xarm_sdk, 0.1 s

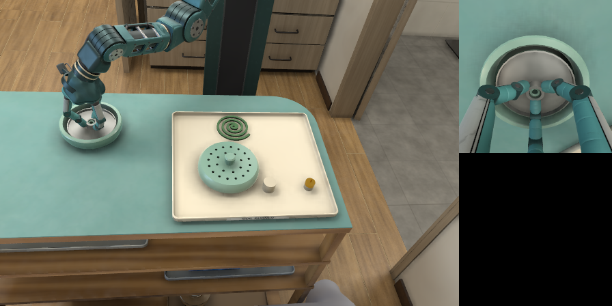R 545 -344 853, 0 0 -100, -40 92 0, 22, tips 0 -19 152, 16 9 151, -18 10 152. Base. Camera 1270 21 1609, -67 1 -74, -10 99 10
arm.set_servo_cartesian([544.6, -344.0, 853.1, 179.8, -0.2, -156.4])
arm.set_gripper_position(127)
arm.move_thumb(0.0, -19.1, 151.8)
arm.move_index(16.1, 9.3, 151.2)
arm.move_middle(-17.7, 10.2, 152.1)
base.move(0.0, 0.0, 0.0)

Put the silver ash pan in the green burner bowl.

arm.set_servo_cartesian([544.7, -344.3, 849.5, 179.9, -0.2, -156.4])
arm.set_gripper_position(43)
arm.move_thumb(0.0, -9.9, 147.8)
arm.move_index(5.9, 3.0, 145.7)
arm.move_middle(-5.7, 2.2, 146.2)
base.move(-0.2, 0.0, 0.0)
